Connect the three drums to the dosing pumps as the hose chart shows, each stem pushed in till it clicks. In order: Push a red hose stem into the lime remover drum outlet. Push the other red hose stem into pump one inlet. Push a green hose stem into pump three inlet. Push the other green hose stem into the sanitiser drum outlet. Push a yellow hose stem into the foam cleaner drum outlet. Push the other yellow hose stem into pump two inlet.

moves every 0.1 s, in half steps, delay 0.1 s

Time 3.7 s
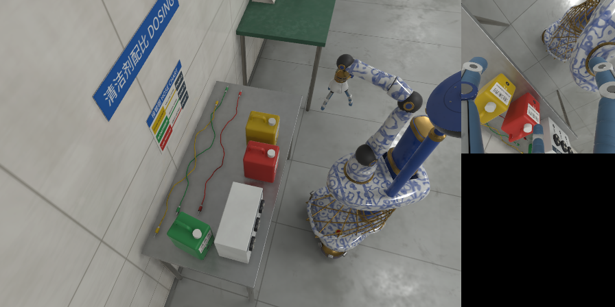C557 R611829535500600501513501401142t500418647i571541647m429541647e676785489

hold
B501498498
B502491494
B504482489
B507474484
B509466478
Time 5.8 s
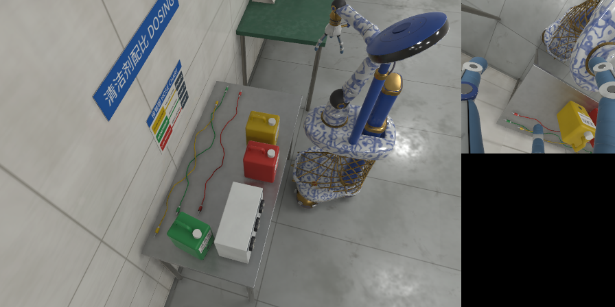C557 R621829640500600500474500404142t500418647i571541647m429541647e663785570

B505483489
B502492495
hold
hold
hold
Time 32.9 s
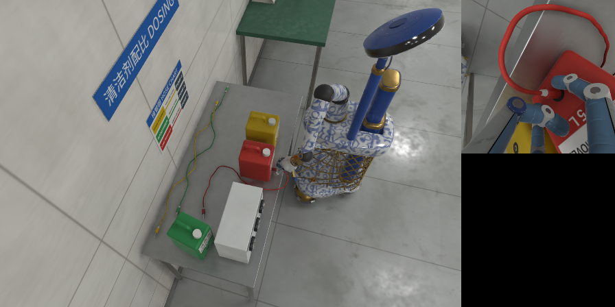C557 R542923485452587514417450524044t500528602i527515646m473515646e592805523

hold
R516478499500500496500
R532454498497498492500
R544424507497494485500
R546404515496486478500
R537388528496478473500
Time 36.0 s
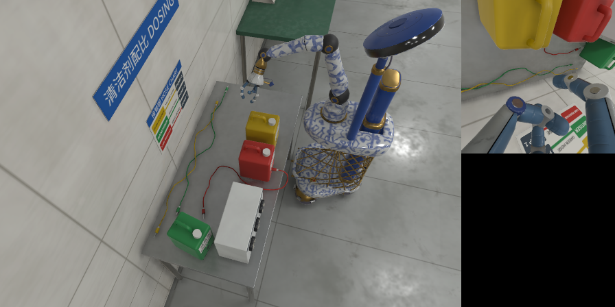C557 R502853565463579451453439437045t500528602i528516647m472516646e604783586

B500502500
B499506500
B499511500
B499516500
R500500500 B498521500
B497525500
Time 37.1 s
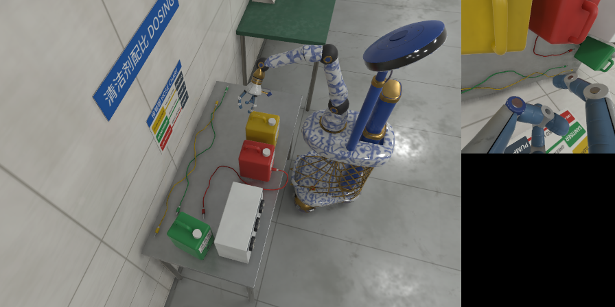C557 R498853545463579451452439437045t500528603i528516647m472516646e600783566

B496547500
B495549500
B495551500
B495553500
B495554500
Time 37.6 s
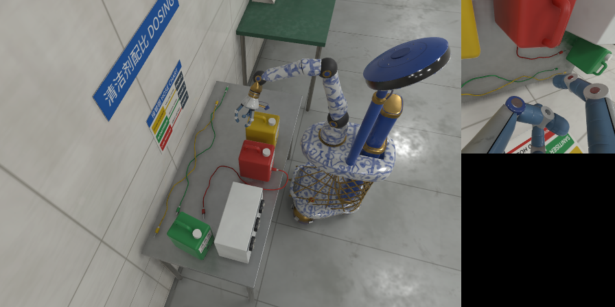C557 R493853521463579451453439437045t500528602i528516647m472516646e595783542

B494554500
B494554500
B495554500
B495553500
B495553500
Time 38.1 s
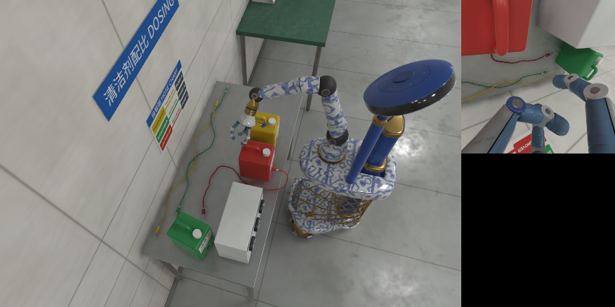C557 R487853492463579451453439437045t500528602i528516647m472516646e589783514

B495551500
B495549501
B495547500
B496543500
B496541500
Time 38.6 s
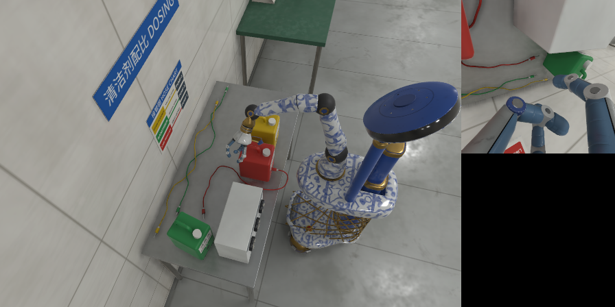C557 R482853466463579451453439437045t500528603i528516647m472516646e584783488

B496537500
B497534500
B497529500
B497525500
B498520500
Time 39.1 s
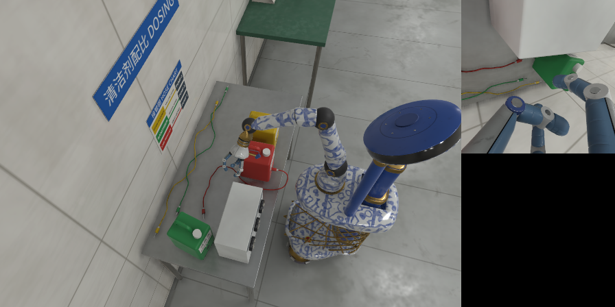C557 R478853448463579451452439437045t500528602i528516647m472516646e580783470

B499516500
B499511500
B499506500
B501505500
B504513500
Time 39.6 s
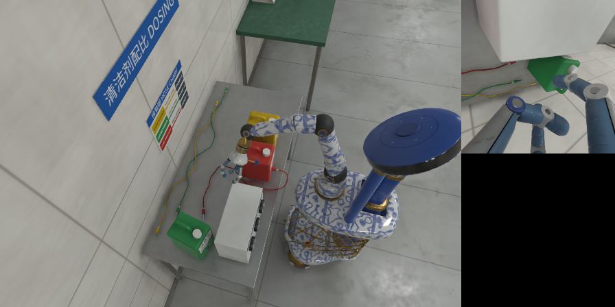C557 R477853440463579451453439437045t500528602i528516647m472516646e579783462

B508526501
B512540501
B515548500
B516551500
B516550500
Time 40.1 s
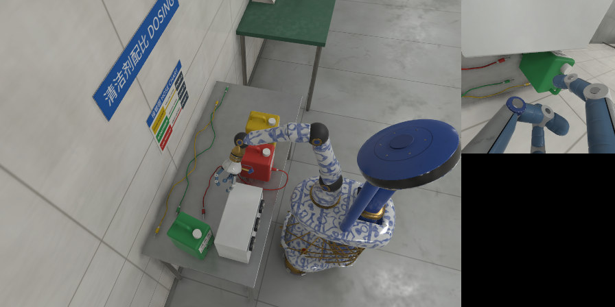C557 R468853427463579451453439437045t500528602i528516647m472516646e570783449

B514544500
B510533501
B506518501
hold
hold
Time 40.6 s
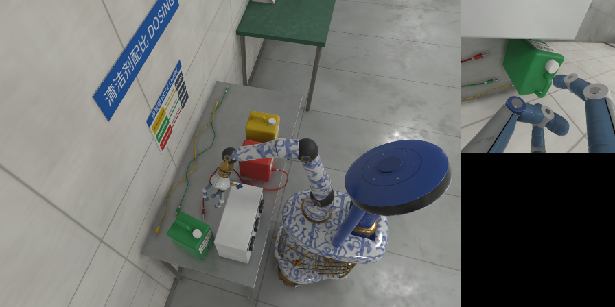C557 R456853409463579451453439437045t500528603i528516647m472516646e558783432

hold
hold
hold
hold
hold
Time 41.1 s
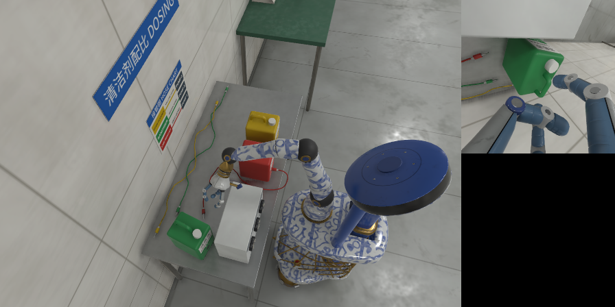C557 R456853410463579451453439437045t500528602i528516647m472516646e558783432

hold
hold
R498502504500498500500
R484514519501492498500
R468530537504484497500
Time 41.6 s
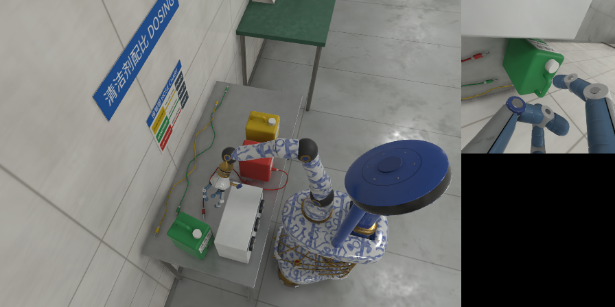C557 R456853410464579450453439436045t500528602i528516647m472516646e558784432

R452554554505476498500
R444576561505470498500
R443596563506470496500
R445610560508470497500
R452616550507472499500
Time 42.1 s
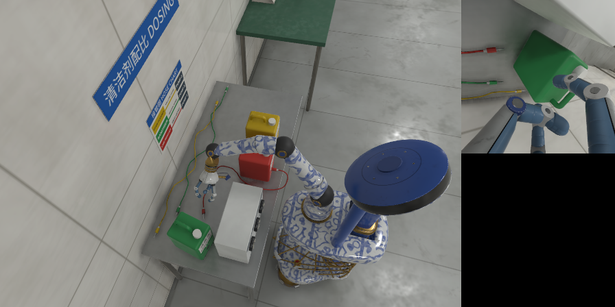C557 R443872425479582447468443424045t500528602i528516647m472516646e537798446

R457622545507474499500
R460624538507476499500
R467624530506478501500
R475622523506480501500
R481612520506484501500
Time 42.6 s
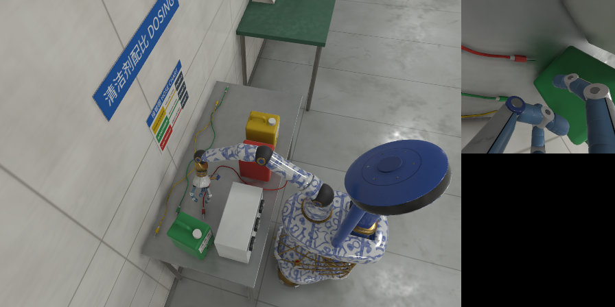C557 R433904435493585448487448416045t500528602i528516647m472516646e517826453

R487586509504488502500
R492560503504492502500
R497530501
hold
hold
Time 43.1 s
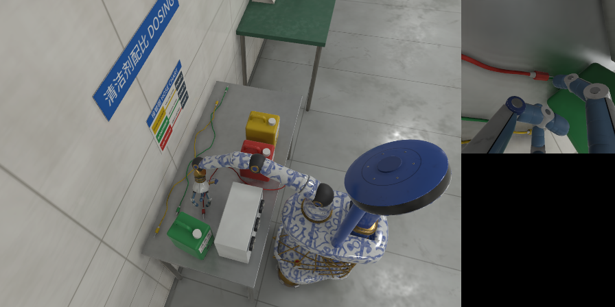C557 R431921437497587450494450414045t500528602i528516647m472516646e509843452

hold
hold
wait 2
R498498499
hold
hold
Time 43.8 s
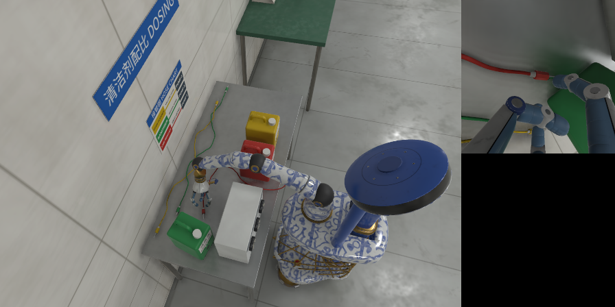C557 R431921437497587450494450413045t500528602i528516647m472516646e510843452

hold
R501512489500498500500
R500526478500496500500
R500538473
R500544478500496500500
R501540485
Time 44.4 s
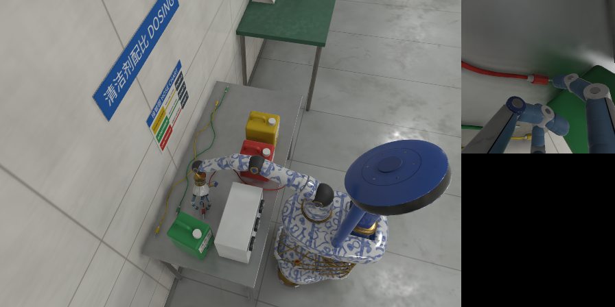C557 R431926434498587450495450413045t500528602i528516647m472516646e508845451

R500532491
R499516497
R500506500
hold
hold
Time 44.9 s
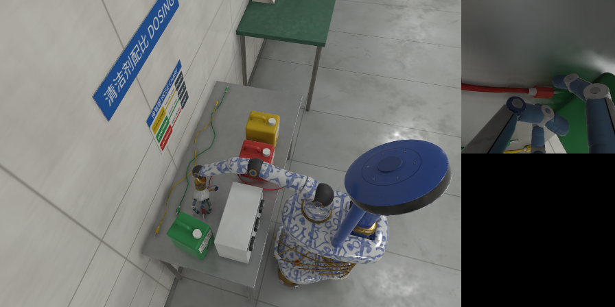C557 R431933431498587450497450413045t500528603i528516647m472516646e507849450

Ri491495500m509495500
Ri491495502m509495502
Ri491495502m509495502
Ri490495501m509495501
Ri488493499m511494500
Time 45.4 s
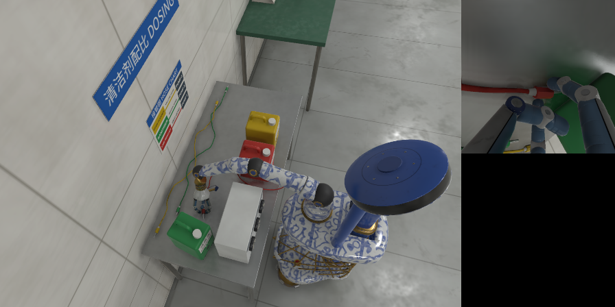C557 R431933432498587450497450413033t500528602i520511649m480511648e507849450

Ri489494498m512494498
Ri488493496m513493497
Ri483492493m515493495
Ri483493493m516494494
Ri483495493
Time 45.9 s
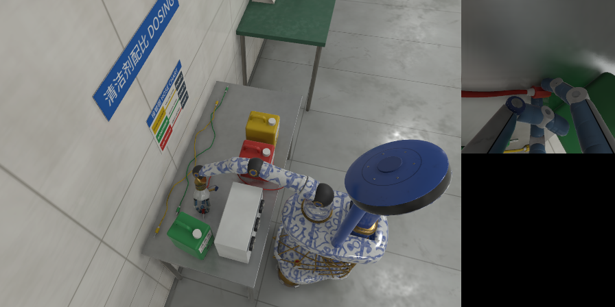C557 R431932431498587450497450413023t500528602i514505650m485506650e507848450

Rm516496494
Ri484497494
Ri500501499m505498498
Ri506504499m501500498
Ri509506499m496503498
Ri509506499m491505499
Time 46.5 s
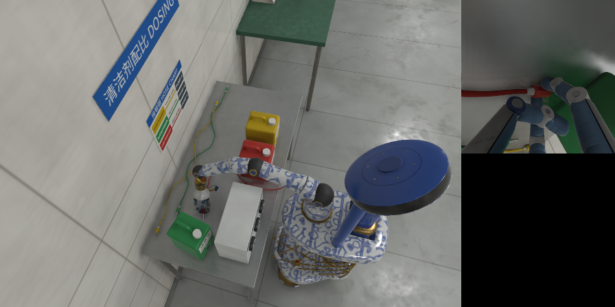C557 R431932432498587450497450413025t500528602i517506650m486506650e507848450

Ri508505500m489505500
Ri501502500m494504500
Ri498501499m499502499
Ri496500498
Rm502501498
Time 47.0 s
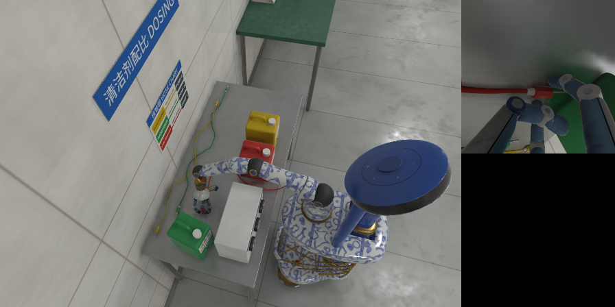C557 R431933432498587450497450413038t500528603i524512649m477511648e507849450

Ri499501499
hold
hold
hold
Ri492495500m509495500
Ri491495501m509495501
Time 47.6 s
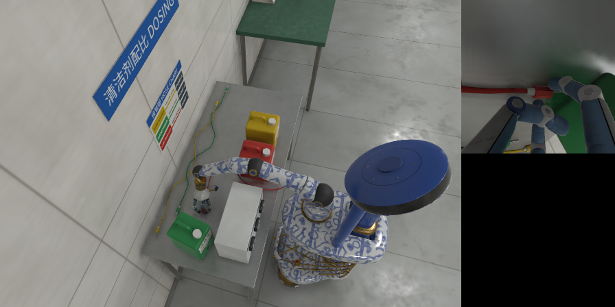C557 R431933432498587450497450413035t500528603i521512647m479512647e507849450

Ri491495501m509495501
Ri489494499m510494499
Ri488494498m511494499
Ri486493496m512495498
Ri485494495m515495496
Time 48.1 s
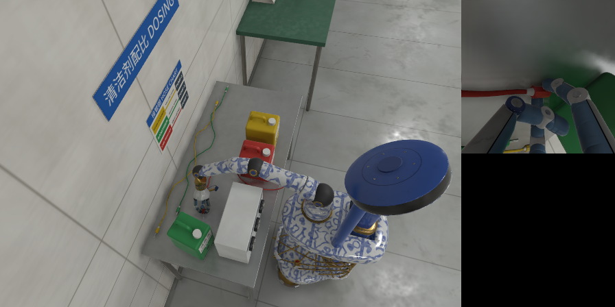C557 R431932431498587450497450413024t500528602i515507650m485506650e507848450

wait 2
Rm515496494
R500504500500500500500
hold
Ri504503500m496503500
Ri509506499m491506499
hold
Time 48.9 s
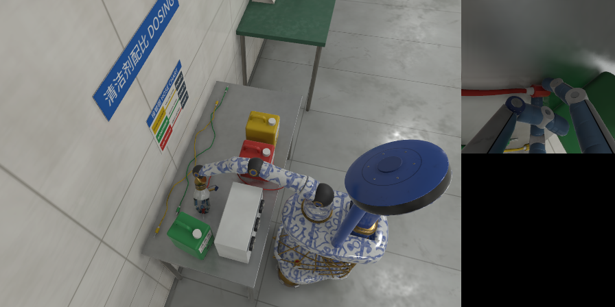C557 R431932432498587450497450414026t500528602i516507651m485507651e507848450

R500502500i509506499m491506499
Ri504503499m496503499
Ri501502498m499502498
Ri499500498m501501498
Ri499500498m501501498
hold
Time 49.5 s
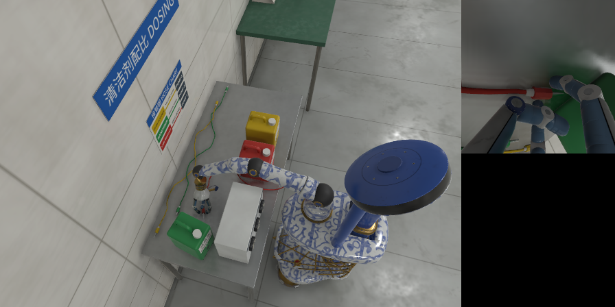C557 R431933432498587450497450413038t500528602i523513648m477513648e507849450

hold
R498496504500484500500
R495494504500470500500
R496496503498478499500
hold
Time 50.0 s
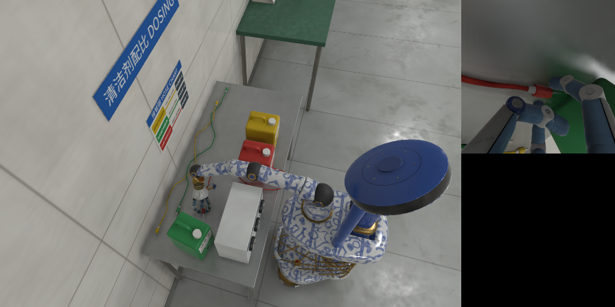C557 R431932432504587450508450414038t500528602i523513647m477513647e505855448

R502500501500498500500
hold
Ri492496500m508495500
Ri491495501m509494501
Ri491495501m509494501
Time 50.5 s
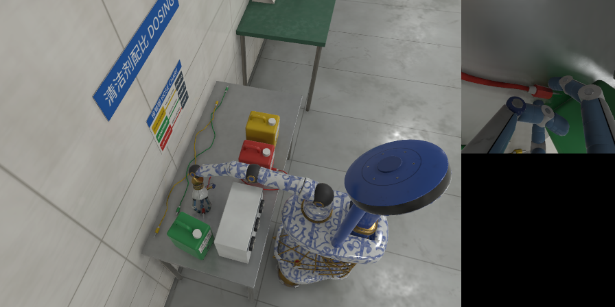C557 R431932432505587450509450414034t500528602i520511647m480512648e505858447

Ri489494499m511493499
Ri489494498m510494498
Ri487494497m514493496
Ri485494496m516494494
Ri484495495
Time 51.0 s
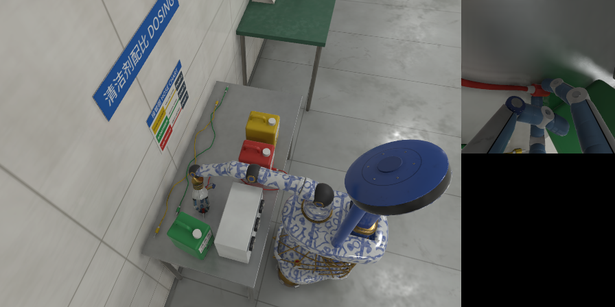C557 R431932432505586450509450414023t500528602i514506650m486506650e505858447

R500502500i483496494
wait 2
Ri501502499m497503499
Ri507506499m492506499
Ri508507499m492507499
Ri509507499m491507499
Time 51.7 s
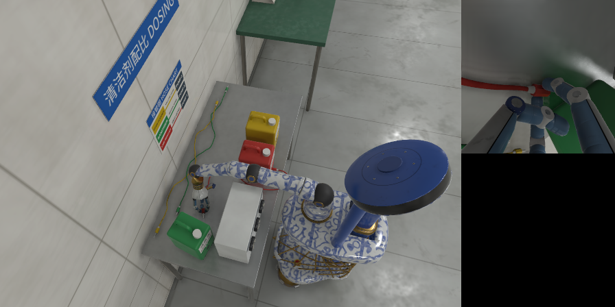C557 R431932432505586450509450414028t500528602i517508650m483508649e505858447

hold
Ri502502499m497502499
Ri500500498m500500499
Ri499500498
hold
Rm500500499
hold
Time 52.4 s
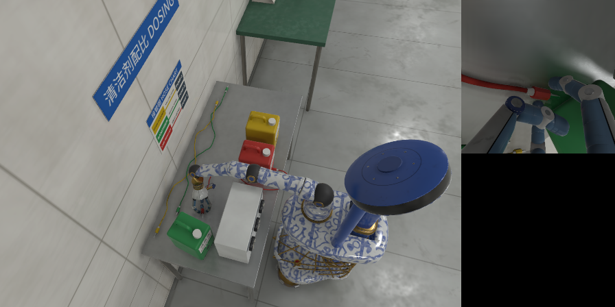C557 R431932432505587450509450414038t500528602i522513647m477513647e505858447

hold
R500502500500502500500
R502504501500506500500
R502504501
hold
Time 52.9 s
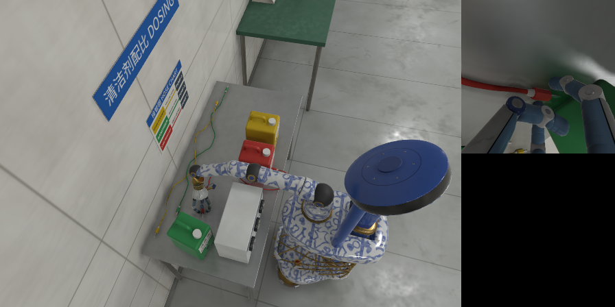C557 R431933432504586450507450414038t500528602i522513647m477513646e505857447

hold
hold
Ri491495499m509495500
Ri491495502m509495502
Ri491495501m509495501
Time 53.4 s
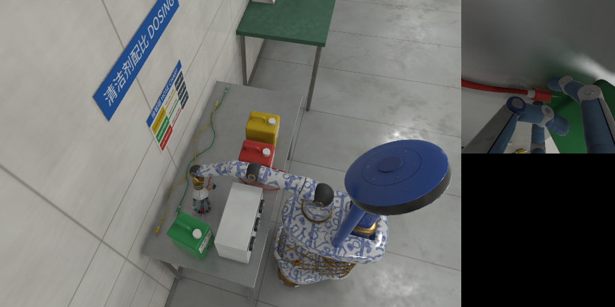C557 R431933432504587450507450414033t500528602i519511647m480511647e505856448

Ri490494499m511494499
Ri489494497m512494498
Ri486493496m512494498
Ri484494494m514495496
Rm516495495
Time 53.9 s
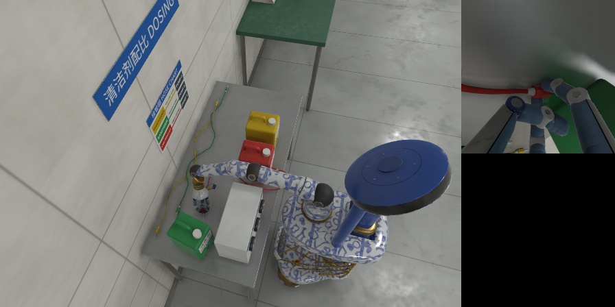C557 R431932432504586450507450414024t500528602i514506650m485506650e505856448

Ri485495494m517496494
hold
hold
R501492503500508500500
R502478505500516500500
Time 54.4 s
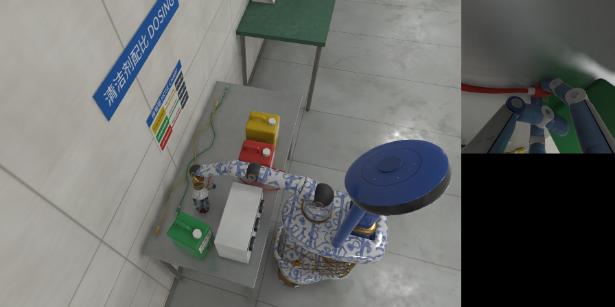C557 R431932432503586450506450414023t500528602i514506650m486506651e505856448

R504454509497528501500
R505438512496538500500
R507430517496544500500
R506428519493546501500
R507426522492546503500
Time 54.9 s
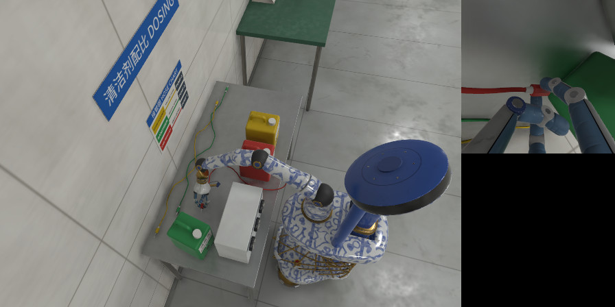C557 R431919435487585449480447417023t500528602i514503650m486505651e512837454

R508426524491546504500
R508430524491546504500
R509432522488546505500
R511434523489544508500
R511436526491546509500
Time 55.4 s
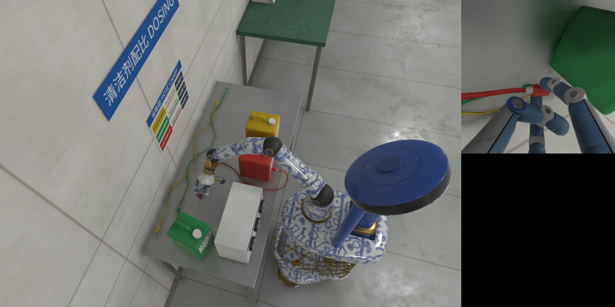C557 R432900441462579452451439437022t500528603i514503650m486505651e527816458

R511438526491546509500e556438488
R512440524490546511500e556444483
R514444525492544512500e557448484
R514448525494544512500
R515450523494546512500
